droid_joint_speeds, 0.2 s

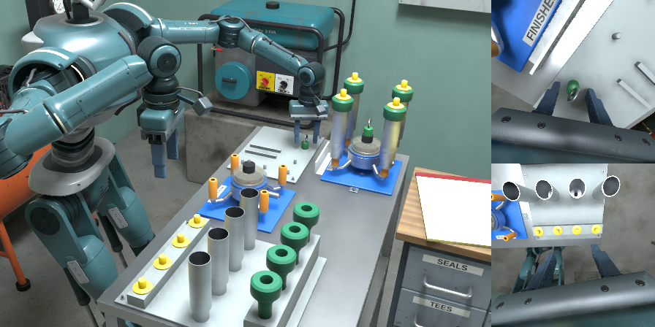R joints 111 78 -84 117 -73 111 -137, 347 -354 272, 1 1 -100, -2 -100 -1, 62. L joints 86 37 -102 65 93 -76 -49, 576 278 32, 0 0 -100, -97 -23 0, 46. Torso joints 446. Base. Camera 650 -1209 783, -15 86 -49, 98 18 2

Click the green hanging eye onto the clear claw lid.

[-0.01, 0.00, -0.01, 0.01, -0.01, -0.01, 0.00, 0.44, -0.11, -0.05, -0.04, -0.09, -0.01, 0.13, -0.03, 0.58, 0.005, 0.000, 0.000, 0.00]
